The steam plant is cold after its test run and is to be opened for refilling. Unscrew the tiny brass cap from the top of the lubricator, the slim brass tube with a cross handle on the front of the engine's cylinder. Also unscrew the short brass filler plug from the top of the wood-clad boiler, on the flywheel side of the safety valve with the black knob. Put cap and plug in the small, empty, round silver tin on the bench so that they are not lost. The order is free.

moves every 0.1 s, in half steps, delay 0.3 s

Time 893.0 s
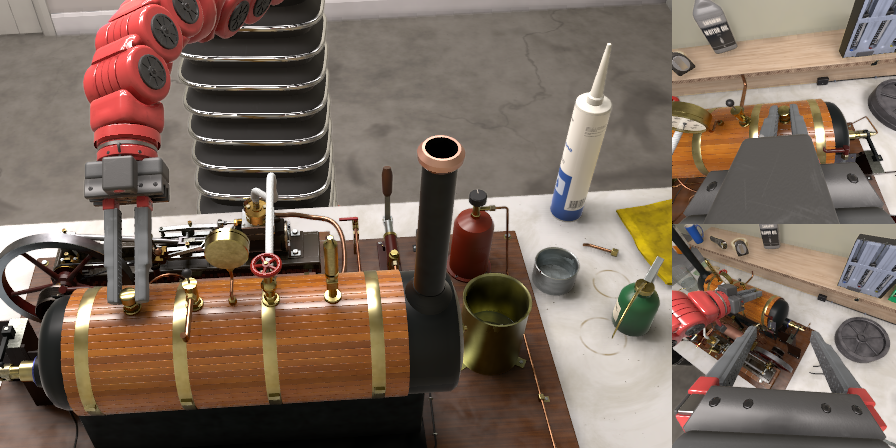C546 R389620410548562438415516450080e361604493 L445656373513550414401501486016e455629477

hold
L502494505499502502500
L503494503499524502500
L504496506499540502500e572558519
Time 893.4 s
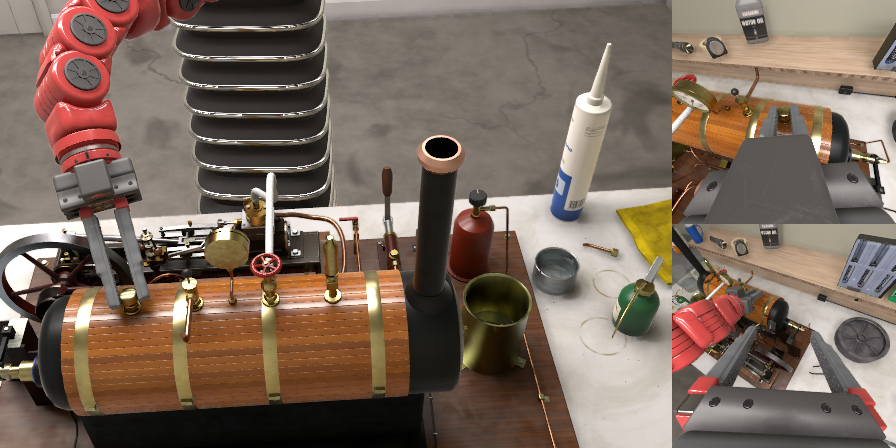C546 R389620409548562438415516450080e361604493 L445657373533550420407501463032e444620474

R504494506 L502498507501552503500
L501496503499562502500
L500494500499570502500
R501498503 L498490499497574501500
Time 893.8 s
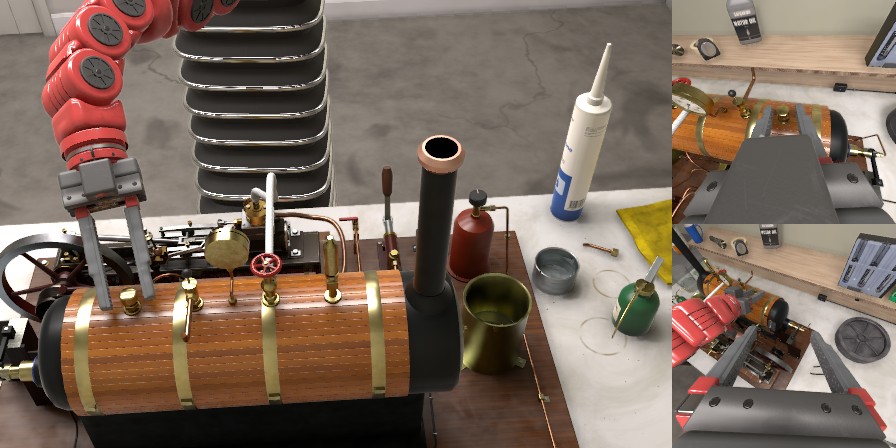C546 R389620409548562438415516450080e361604493 L445657373520551416403500477032e452627477

L497486501496574500500e651458485
L496486505496574500500e656434474
L499494508497570501500e644430459
L508502507501564503500e618456453
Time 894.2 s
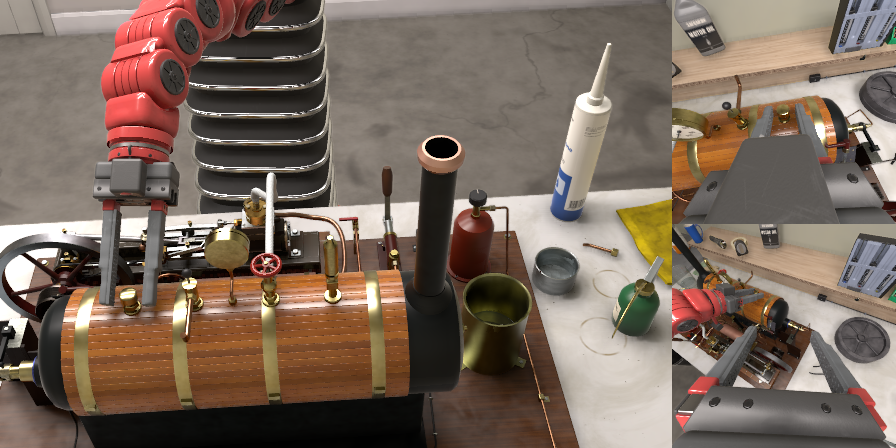C546 R389620409548562438415516450080e361604493 L444656373488551415401500514032e470628478

L513502505501558503468
L509496504499548502500
R501498503 L500494506499536502500
L496492505497522501500
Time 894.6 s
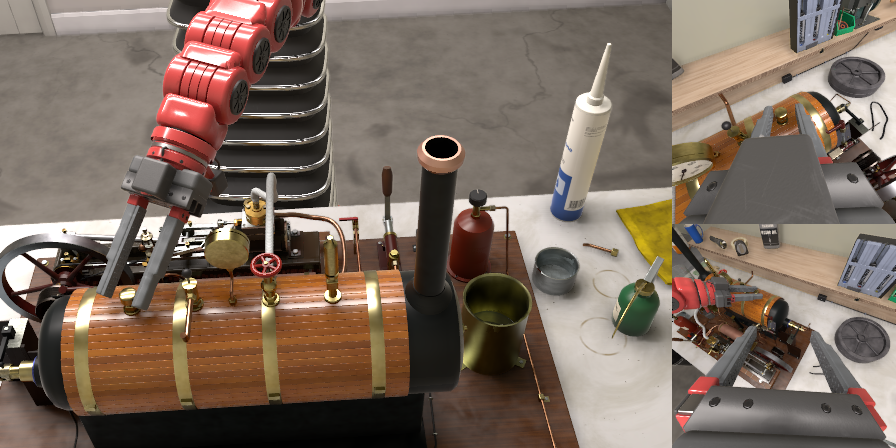C546 R389620409548562438415516450080e361604493 L444656373460551424411500546032e488620473

L504494501498504499500
L506494500498480499500
R505496504 L508494501498458499500
R504498501 L506494502498446499500e451478533
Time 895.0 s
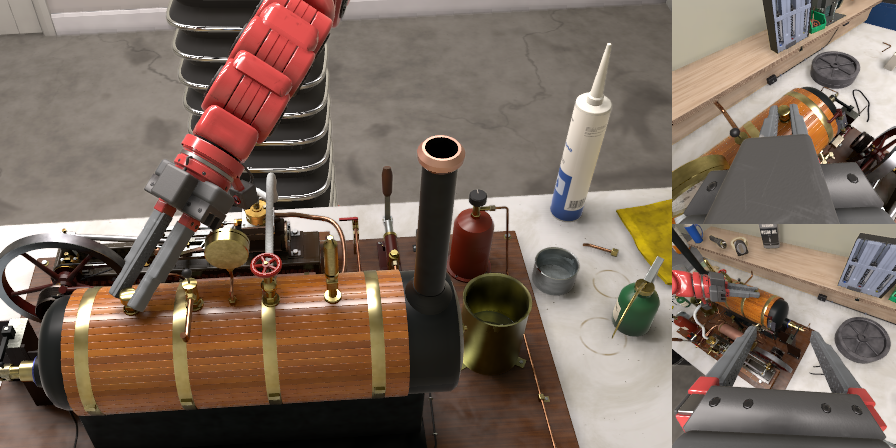C546 R389620409548562438415516450080e361604493 L444657373448551431420499559016e492623470

L502492501498442499500
L502490501497440501500
R503498503 L502492501497436503500
L504494501497434503500
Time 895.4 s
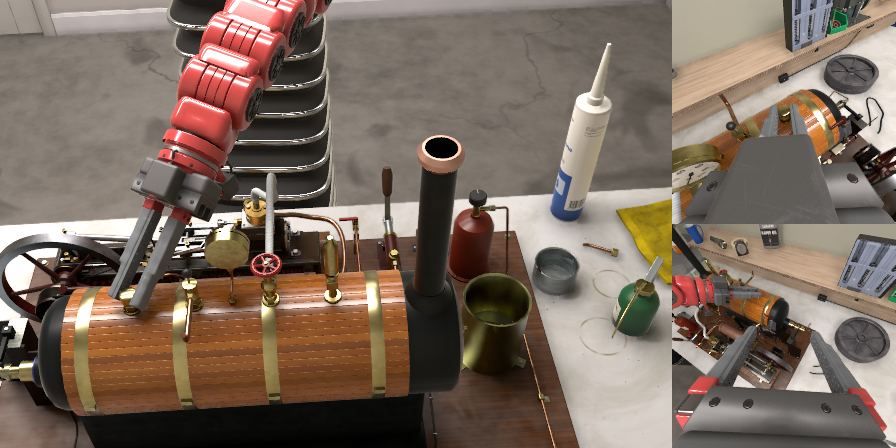C546 R388620409548562438415516451080e361604493 L444657373467551421408501538016e485621475

R500496506 L504496501496434500500
L504496501497434501500
L506496502497436501500
R504500500 L506496502497440501500
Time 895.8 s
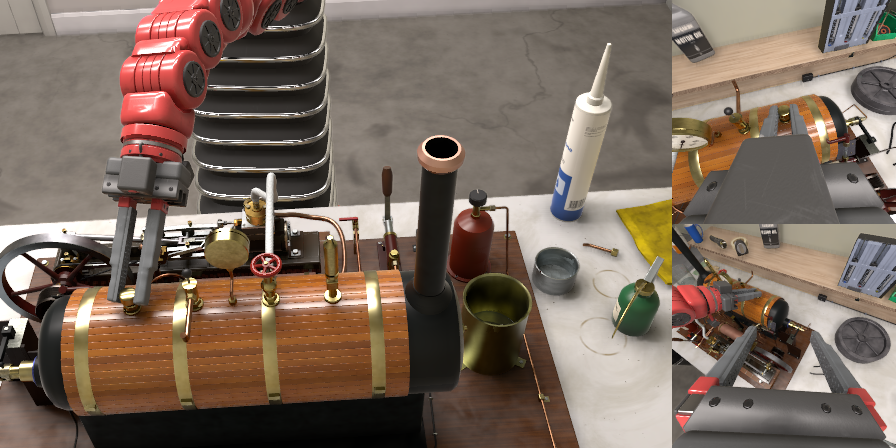C546 R389620409548562438415516450080e361604493 L445656373496551414400500505016e464630479

L506494502498446499500
L506494502499456502500
L505492504499470502500
hold
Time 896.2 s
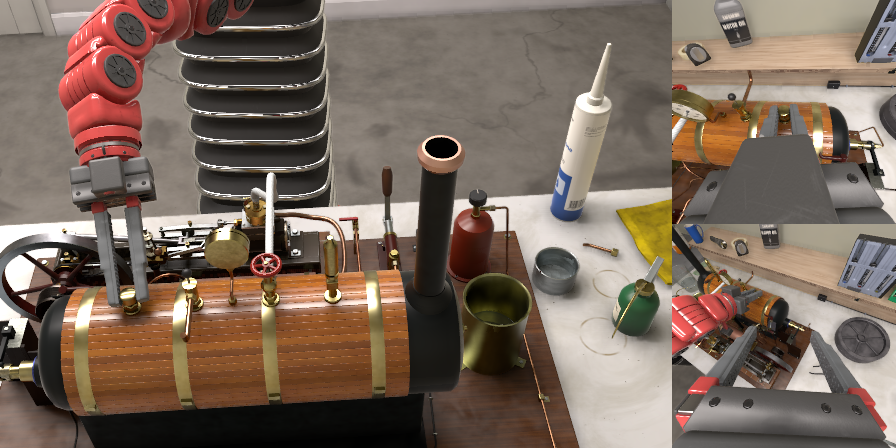C546 R389620409548562438415516450080e361604493 L445656373524550417404501473016e449626476

hold
hold
hold
hold
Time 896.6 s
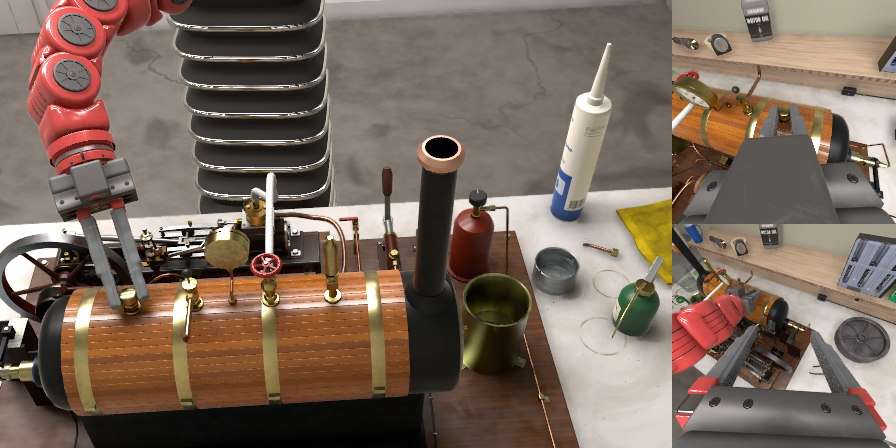C546 R388621409548563438415516450080e361604493 L446657373534551421408501461016e443619474

R503496503 L501492503497502501516
L501492503497506501500
L499494502498518499500
L500496504500532500500
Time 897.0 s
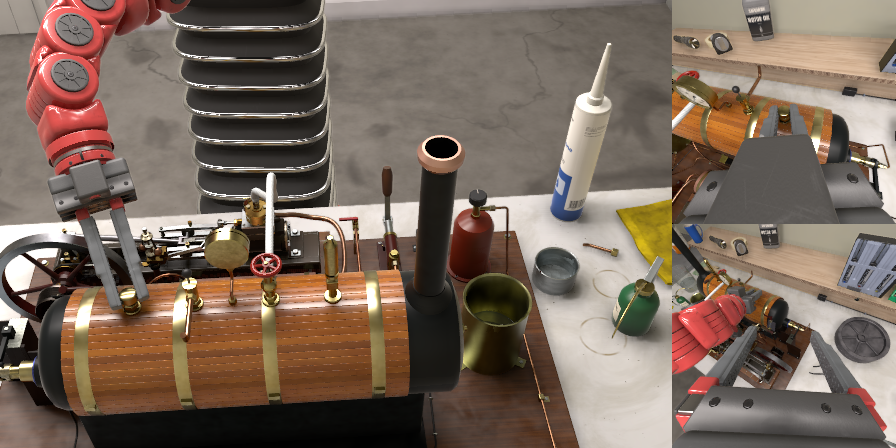C546 R388620409548562438415516450080e361605493 L446657373534551421408501461016e443619474

L501498503500544500500e574558520
L503502503499556502500
L504498501499564502500
L502492501497570503500e629504509
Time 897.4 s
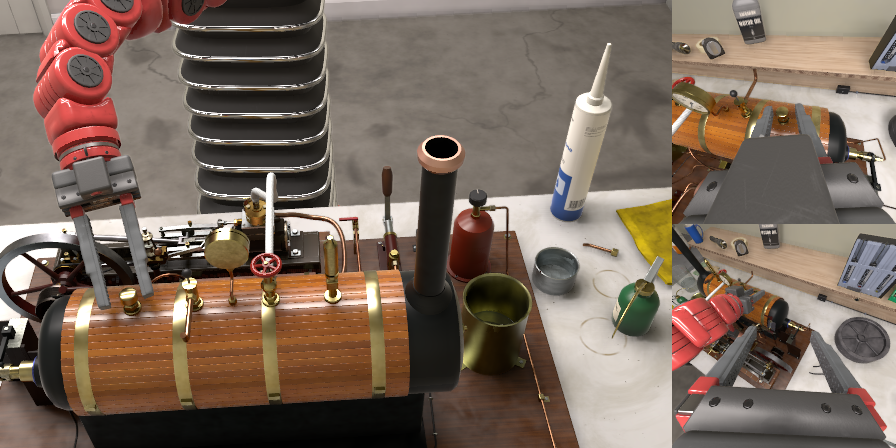C546 R388620409548562438415516450080e361604493 L445656373524551417404501473032e449626476

L499488502497574503500e650472495
L497484503497574503500e656448483
L497490507497574501500e656432467
L503496508499568502500e638434458
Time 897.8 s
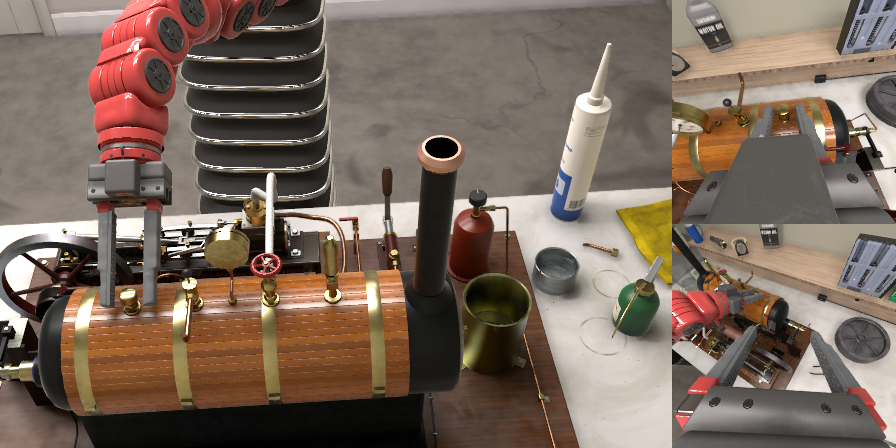C546 R389620409548562438415516450080e361604493 L445657373494551414400500507032e466629478

L511500506501562503500
R501498503 L513498505501554503468
L507494505499544502500
L497494507497532501500
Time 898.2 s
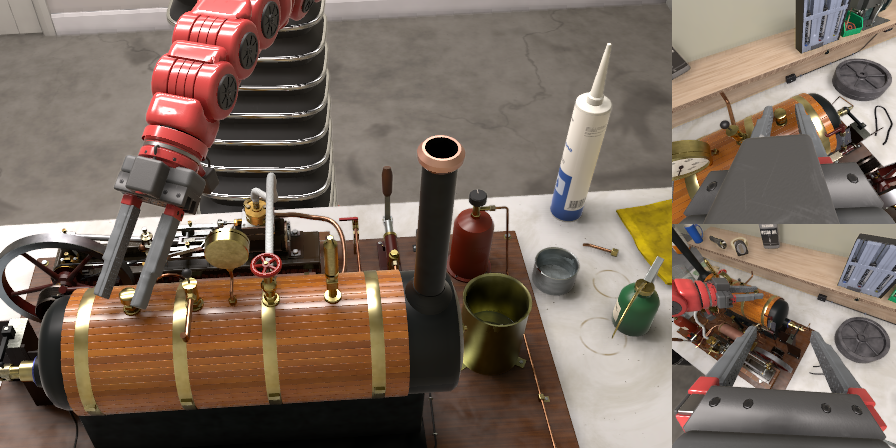C546 R389620409548562438415516450080e361604493 L443656373464551422409500542032e486620474

hold
L506496502498498499500
R504496506 L508496501500474500500
L508496501500454500500
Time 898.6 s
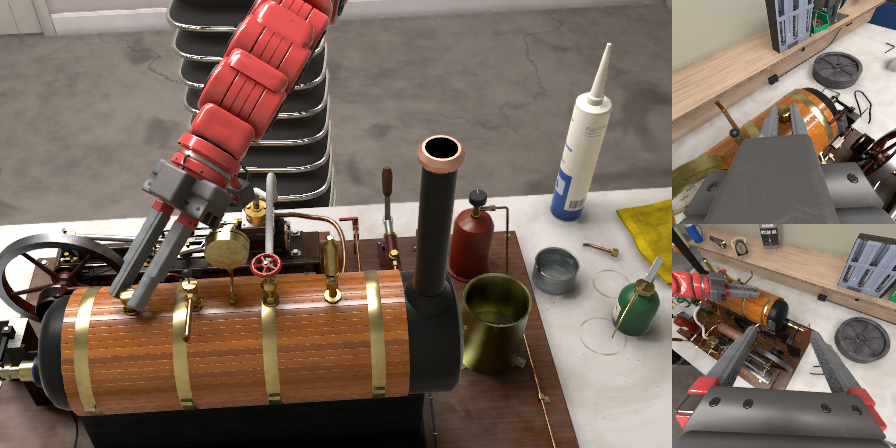C546 R388620409548562438415516450080e361604493 L444656373449551430419499559016e492623470

L506496502498444499500
R503500499 L504492501498440499500
L504494501497438501500
R505496504 L504496501497436503500
